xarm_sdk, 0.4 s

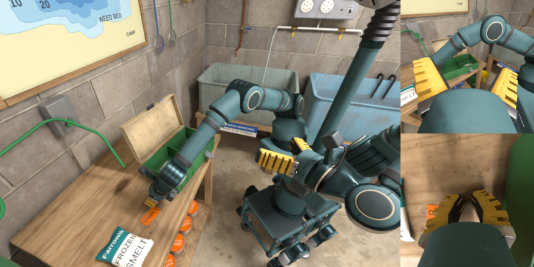R 743 -92 18, 37 -34 -86, -68 -73 -1, 15. L 447 121 332, 13 -99 -7, -98 -11 -19, 87. Camera 742 350 639, -32 -72 -62, -91 42 -1
right.set_servo_cartesian([743.4, -92.2, 17.7, -179.6, -30.2, -43.0])
right.set_gripper_position(150)
left.set_servo_cartesian([446.6, 121.4, 331.8, -111.2, -78.4, -151.7])
left.set_gripper_position(848)

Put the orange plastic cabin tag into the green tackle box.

right.set_servo_cartesian([722.7, -56.3, 16.0, -179.9, -30.0, -42.8])
right.set_gripper_position(131)
left.set_servo_cartesian([446.8, 121.3, 331.8, -111.3, -78.3, -151.6])
